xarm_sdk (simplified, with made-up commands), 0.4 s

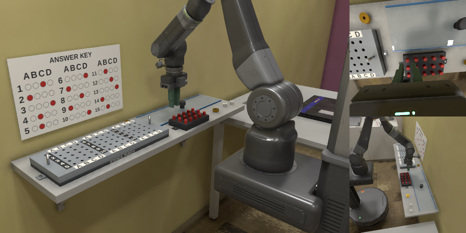R 513 -95 92, 0 0 -100, 0 -100 0, 21. Base. Camera -270 814 498, 61 -71 -36, -76 -65 1
arm.set_servo_cartesian([512.7, -94.5, 92.5, -180.0, 0.2, -0.1])
arm.set_gripper_position(159)
base.move(0.0, 0.0, 0.0)

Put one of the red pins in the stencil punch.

arm.set_servo_cartesian([510.9, -92.9, 52.9, -180.0, 0.3, -0.1])
